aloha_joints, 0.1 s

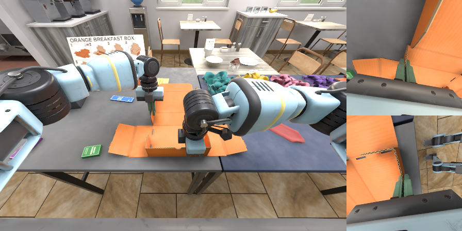R joints 119 25 -92 119 -93 88 2, 399 -58 60, 1 0 -100, -100 -2 -1, 2. L joints 124 12 -102 59 107 -91 46, 591 99 54, -22 1 -97, 1 -100 -1, 2. Torso joints 356. Base. Head 0 48. Camera 210 1 455, 67 0 -74, 0 -100 0
[2.156, 0.217, -1.782, 1.031, 1.874, -1.588, 0.799, 0.02, 2.081, 0.443, -1.606, 2.073, -1.619, 1.538, 0.040, 0.02, 0.356, 0.000, 0.000, 0.000, 0.001, 0.837]

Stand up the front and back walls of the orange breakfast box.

[2.209, 0.327, -1.799, 1.321, 1.755, -1.443, 0.967, 0.00, 2.084, 0.441, -1.604, 2.069, -1.614, 1.540, 0.027, 0.00, 0.355, 0.000, 0.000, 0.000, 0.003, 0.835]
